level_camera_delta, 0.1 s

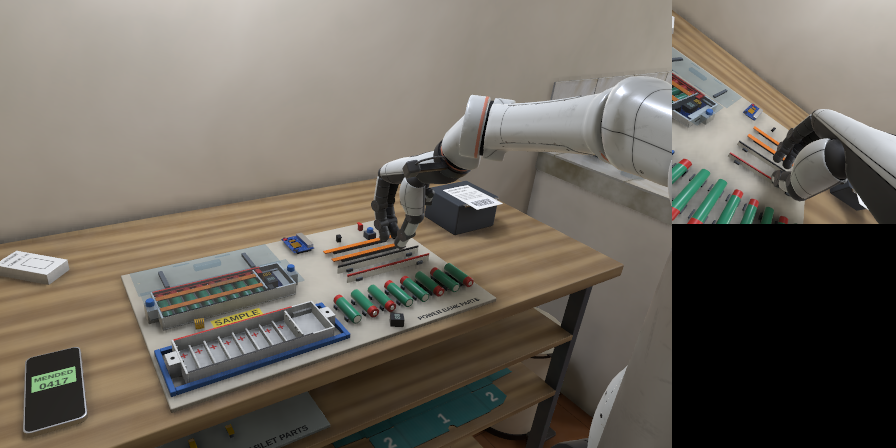R 130 449 867, -5 100 9, -49 -10 87, 12, tips 21 50 177, 34 83 178, 9 83 178, -14 57 94, -30 56 85. Base. Camera 1360, 2 45 89, 100 -4 0

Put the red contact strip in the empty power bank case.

R506514505500499501501t500500500i500500500m500500500r500500500l500500500 B500500500
